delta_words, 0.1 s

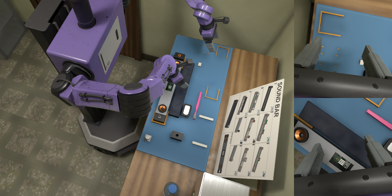R 139 1053 606, 41 89 21, 44 1 -90, 82. L 323 1044 812, 41 90 -14, -32 0 -95, 82. Base. Camera 1160, -2 90 43, 100 2 0

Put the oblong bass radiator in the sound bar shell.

R right 2 down 2 near 66 tipnear 1 cw 24 L right 0 B500500500
